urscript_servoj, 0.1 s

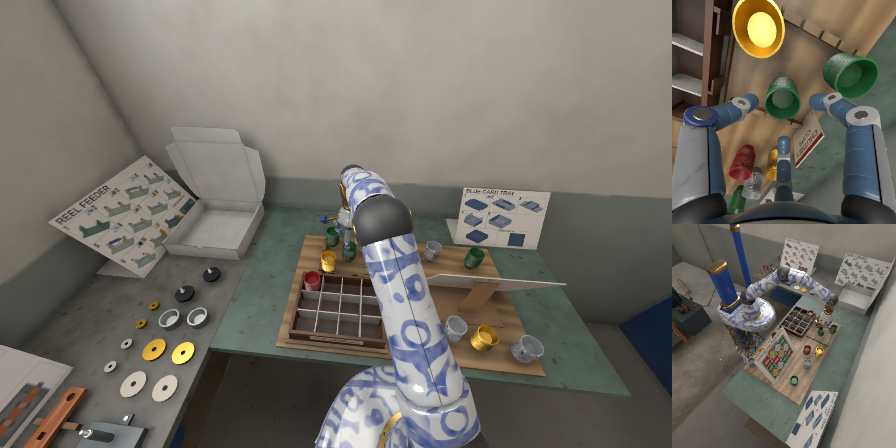R joints -25 47 -17 70 14 65 16, 613 156 944, 0 0 -100, 99 -14 0, 65, tips 0 -41 147, 35 20 147, -35 20 147. Torso joints 537. Base. Camera 23 158 1566, 73 6 -68, 8 -100 0
servoj([-0.4430, 0.8230, -0.3007, 1.2201, 0.2444, 1.1351, 0.2711])
rq_move(138)
set_thumb([0.000, -0.041, 0.147])
set_index([0.035, 0.020, 0.147])
set_middle([-0.035, 0.020, 0.147])
set_torso([0.537])
set_base([0.000, 0.000, 0.0000])

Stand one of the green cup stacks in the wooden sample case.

servoj([-0.4463, 0.8452, -0.2986, 1.2420, 0.2431, 1.0928, 0.2717])
rq_move(137)
